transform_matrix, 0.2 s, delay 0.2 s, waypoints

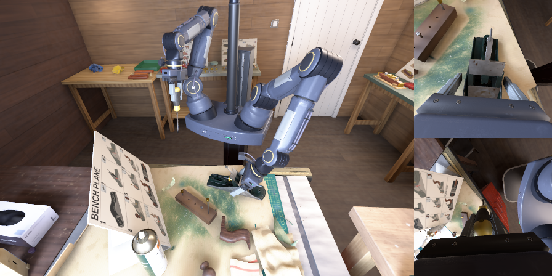R 299 -140 317, 24 6 -97, -96 14 -23, 32. L 417 195 29, 6 -57 -82, -99 -10 -1, 96. Base. Camera 939 345 670, -71 -38 -59, -44 90 -5
right matrix: -0.126 -0.962 0.243 0.299 -0.988 0.145 0.062 -0.140 -0.095 -0.233 -0.968 0.317; gripper: 0.032
left matrix: 0.080 -0.995 0.064 0.417 -0.813 -0.102 -0.573 0.195 0.576 -0.006 -0.817 0.029; gripper: 0.096
base: 0.000 0.000 0.000

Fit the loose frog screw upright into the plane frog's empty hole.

right matrix: -0.126 -0.962 0.244 0.298 -0.988 0.144 0.061 -0.140 -0.094 -0.233 -0.968 0.316; gripper: 0.000
left matrix: 0.083 -0.995 0.059 0.417 -0.813 -0.102 -0.573 0.196 0.576 0.000 -0.817 0.029; gripper: 0.060
